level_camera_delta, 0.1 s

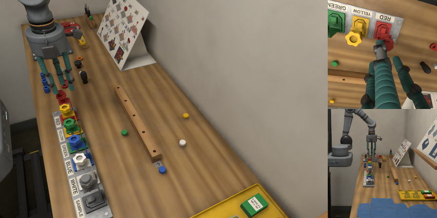R -314 504 630, 1 100 1, -99 1 14, 42. Base. Camera 672, 3 69 73, 100 -4 0

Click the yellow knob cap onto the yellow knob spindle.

R541499504499455500508 B500500500
